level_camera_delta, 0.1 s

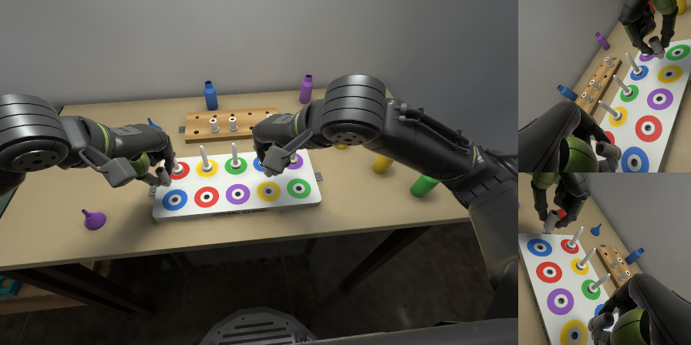R 22 377 302, -3 100 3, -66 -4 75, 4, tips 15 34 124, 16 61 126, 6 44 63, -10 42 57, -22 41 51. L -181 377 280, 1 100 3, -48 3 -88, 5, tips 14 -32 124, 16 -59 125, 7 -44 64, -10 -41 57, -21 -41 52. Base. Camera 485, 0 80 60, 100 0 0

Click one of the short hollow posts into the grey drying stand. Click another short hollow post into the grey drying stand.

R500536497499500500496t501510497i501489497m500501500r500500500l500501500 L501535498500500499495t501492497i501508497m500499499r499499499l500500500 B500500500
